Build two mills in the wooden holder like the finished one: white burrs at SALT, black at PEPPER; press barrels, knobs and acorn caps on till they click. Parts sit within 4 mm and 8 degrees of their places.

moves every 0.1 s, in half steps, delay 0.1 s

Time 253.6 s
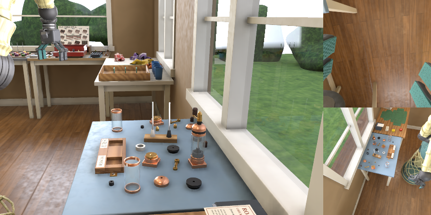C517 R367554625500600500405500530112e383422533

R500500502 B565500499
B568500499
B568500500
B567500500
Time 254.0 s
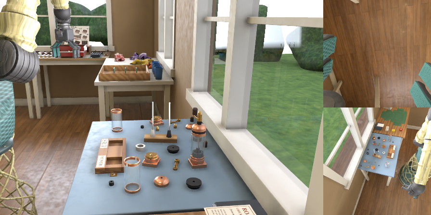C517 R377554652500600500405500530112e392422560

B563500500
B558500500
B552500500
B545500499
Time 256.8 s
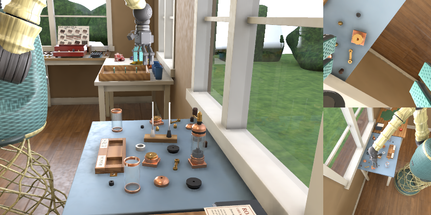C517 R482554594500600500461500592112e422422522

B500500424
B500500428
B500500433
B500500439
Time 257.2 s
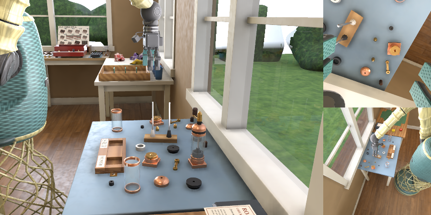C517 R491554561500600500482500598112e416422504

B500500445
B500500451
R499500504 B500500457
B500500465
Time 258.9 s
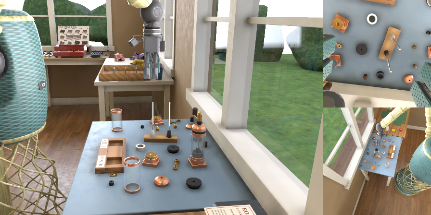C517 R492556529499600499503501600112e409423488

R510530536496498501500e539522510
R511536546496498501500e547526512
R510542552495498503500e555534513
R513548559496498501500e559540514
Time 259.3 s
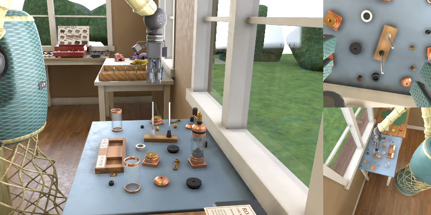C517 R494564538498600496501504600112e419429491

R511550567496498501500e563544514
R510552573e564548517
R507554578498498500500e564552517
R505556582e564556517
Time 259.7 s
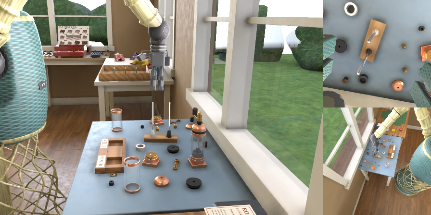C517 R497575554497600493500507600112e433439495

R503554582502500498500e562558516
R501552581e558560516
R499548583505500497500e554560515
R497544581505502497500e550560514
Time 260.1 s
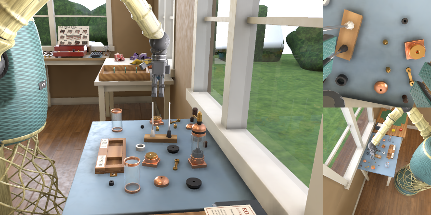C517 R497586572498600494500506600112e446453499

R496538574505502497500e545556511
R495534566507502497500e539552510
R495528558506504499500e531544509
R496522550506504499500e527540508
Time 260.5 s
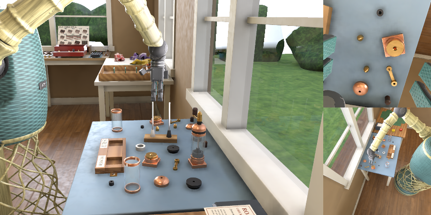C517 R496594586499600497503503600112e454464502

R495516542504502499500e521532506
R497512530504502499500e515524505
R499506518e508512501
Re504506499
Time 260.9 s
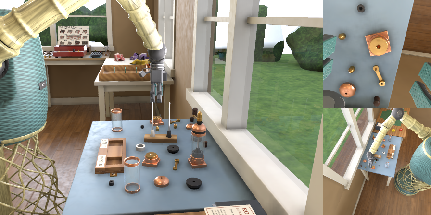C517 R496596593500600500504500600112e458469503

R498500500
R498500500
R500500500
R500500500500500500460
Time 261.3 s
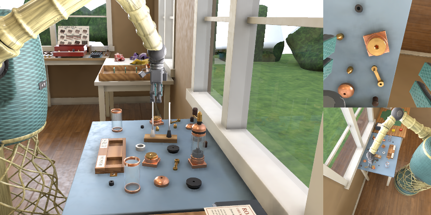C517 R495596593500600500504500600112e458469503

R500514500500500500460
R500532498500500500460
R500556498500500500475
R502574500500500498500e519540519
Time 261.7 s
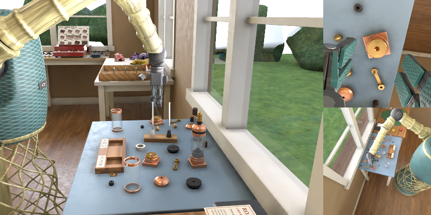C517 R496603593500600500504500600069e459472505

R500576500
R500566500
R500546500
R498530500
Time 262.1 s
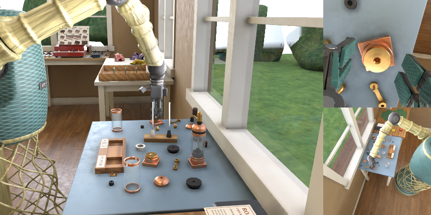C517 R496617593500600500504500600069e462480509

R498516502
hold
hold
R500498498500500500460
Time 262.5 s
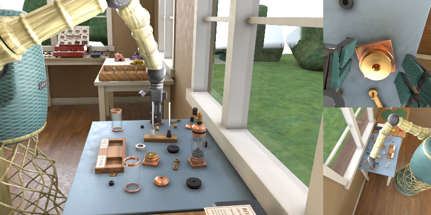C517 R496619593500600500504500600069e463481511

R500500498500500500460
R500500500500500500460
R500500500500500500490
R502502502500500500490
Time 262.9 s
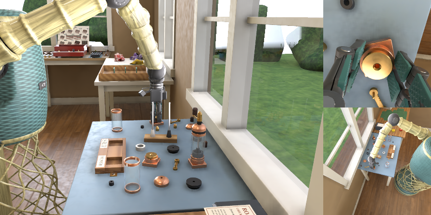C517 R496619593500600500504500600046e463481510

R500502500500500500490
R500502500500500500490
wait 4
R498486500
R497468495500502500500e492480485
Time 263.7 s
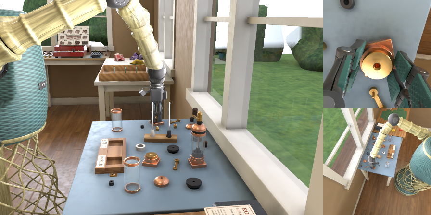C517 R496618593500600500504500600045e462480510

R490454484500504500500e488466472
R481452468500506500500e485458465
R472458449500508500500
R461470431500510502500
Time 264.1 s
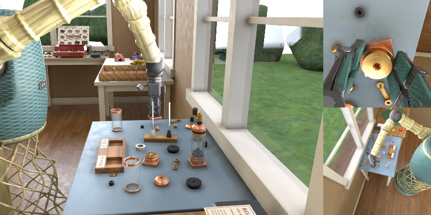C517 R492609587501600500509500600045e459471503

R453482417500512502500e472448449
R448490412500512500500e472450449
R448494408500514500500e469452452
R448494408500516502500e467452456
